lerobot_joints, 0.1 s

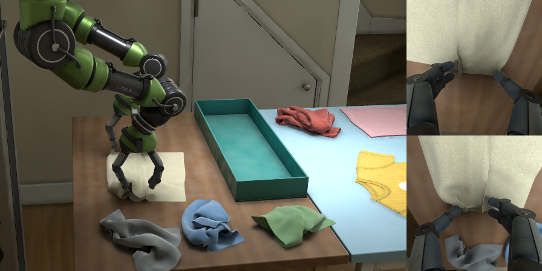R joints -24 -11 76 15 -103 22, 253 -114 43, 0 0 -100, 100 0 0, 49, tips 0 -34 146, 12 33 147, -12 33 146. L joints -19 -12 78 12 -103 18, 253 138 42, 2 0 -100, -100 0 -2, 73, tips 0 45 145, 12 -44 147, -12 -44 147. Torso joints 835. Base. Camera 127 -1543 788, 18 90 -39, 98 -18 4
{"right_j1.pos": -23.6, "right_j2.pos": -10.6, "right_j3.pos": 76.3, "right_j4.pos": 15.4, "right_j5.pos": -102.8, "right_j6.pos": 22.0, "right_grip.pos": 39, "right_thumb_x.pos": 0.0, "right_thumb_y.pos": -33.6, "right_thumb_z.pos": 145.9, "right_index_x.pos": 11.5, "right_index_y.pos": 33.0, "right_index_z.pos": 146.9, "right_middle_x.pos": -11.5, "right_middle_y.pos": 32.7, "right_middle_z.pos": 146.5, "left_j1.pos": -18.9, "left_j2.pos": -12.3, "left_j3.pos": 77.8, "left_j4.pos": 12.3, "left_j5.pos": -102.7, "left_j6.pos": 17.8, "left_grip.pos": 58, "left_thumb_x.pos": 0.0, "left_thumb_y.pos": 45.5, "left_thumb_z.pos": 145.2, "left_index_x.pos": 11.5, "left_index_y.pos": -44.3, "left_index_z.pos": 146.7, "left_middle_x.pos": -11.5, "left_middle_y.pos": -44.4, "left_middle_z.pos": 146.9, "t1.pos": 835.1, "forward.pos": 0.0, "left.pos": 0.0, "turn_left.pos": 0.0}

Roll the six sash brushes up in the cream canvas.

{"right_j1.pos": -23.8, "right_j2.pos": -10.8, "right_j3.pos": 78.6, "right_j4.pos": 15.6, "right_j5.pos": -104.7, "right_j6.pos": 22.7, "right_grip.pos": 39, "right_thumb_x.pos": 0.0, "right_thumb_y.pos": -33.6, "right_thumb_z.pos": 145.9, "right_index_x.pos": 11.5, "right_index_y.pos": 33.0, "right_index_z.pos": 146.3, "right_middle_x.pos": -11.5, "right_middle_y.pos": 32.7, "right_middle_z.pos": 146.2, "left_j1.pos": -19.0, "left_j2.pos": -12.6, "left_j3.pos": 80.6, "left_j4.pos": 12.5, "left_j5.pos": -105.0, "left_j6.pos": 18.5, "left_grip.pos": 58, "left_thumb_x.pos": 0.0, "left_thumb_y.pos": 46.2, "left_thumb_z.pos": 144.9, "left_index_x.pos": 11.5, "left_index_y.pos": -44.2, "left_index_z.pos": 146.7, "left_middle_x.pos": -11.5, "left_middle_y.pos": -44.4, "left_middle_z.pos": 146.9, "t1.pos": 835.1, "forward.pos": -0.1, "left.pos": 0.0, "turn_left.pos": 0.0}
